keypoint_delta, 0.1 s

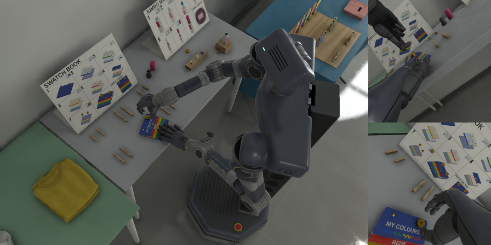R -116 1356 827, 0 100 0, -89 0 45, 33, tips 15 23 124, 23 71 126, 7 71 125, -10 40 66, -21 39 60. L 26 1468 733, -26 94 21, 72 34 -61, 31, tips 55 -104 74, 27 -144 96, 5 -156 99, -18 -147 95, -40 -123 85. Base. Camera 2226, 4 87 50, 100 -5 0

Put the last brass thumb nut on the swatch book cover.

R499496501505500497497500501t500500500i500500500m500500500r500500500l500500500 L495515500508498497527514479t500500500i500503503m495531525r500503504l500500500 B500500500
